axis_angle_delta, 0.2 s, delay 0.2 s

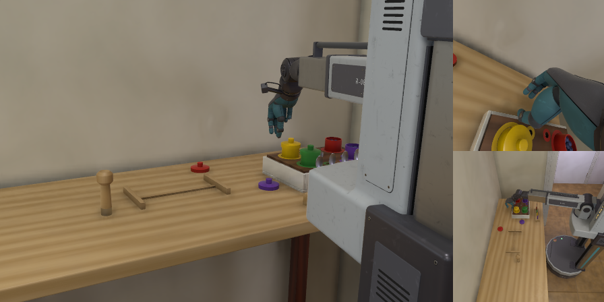R 791 -20 121, 0 0 -100, 99 -11 0, 33, tips 15 21 122, 23 68 123, 6 69 122, -9 32 78, -18 32 70. Base. Camera -598 592 464, 92 -30 -26, -31 -95 2

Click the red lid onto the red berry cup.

position: 1.9 9.2 -2.5; rotation: 0.02 -0.06 1.00 7.0; gripper: 3.0; thumb: 0.0 0.4 0.1; index: 0.0 0.2 0.0; middle: 0.0 0.1 0.0; ring: 0.0 0.0 -0.1; little: 0.0 0.0 0.1
base: 0.0 0.0 0.0
